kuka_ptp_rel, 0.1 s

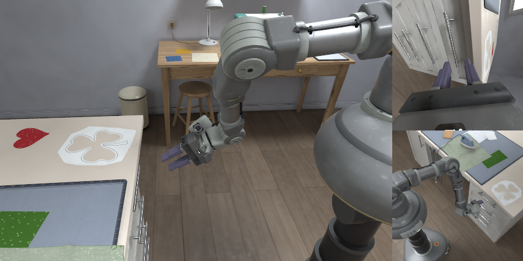R joints -88 93 -28 98 -15 -75 119, 222 525 123, -1 87 -50, 0 50 87, 34. Torso joints 361. Camera -444 508 693, 82 -9 -56, -9 -100 2

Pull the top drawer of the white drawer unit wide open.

PTP_REL {A1 0.36, A2 1.23, A3 -0.17, A4 -3.18, A5 0.05, A6 1.83, A7 0.64}
SET_torso({t1 -1.0})
